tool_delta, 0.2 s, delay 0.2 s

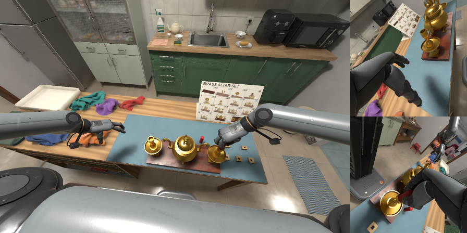R 231 519 228, 3 100 1, -99 3 -14, 14, tips 17 29 123, 25 59 125, 6 61 124, -14 43 56. L -333 556 292, 0 100 1, -79 0 -61, 96, tips 16 13 122, 29 -106 123, 6 -106 125, -13 -40 66. Base. Camera 770, 0 80 60, 100 0 0

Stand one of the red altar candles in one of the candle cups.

R500500497500500500503t500498500i500501500m500501500r500500500 L500500500t500500500i500500500m500500500r500500500 B500500500
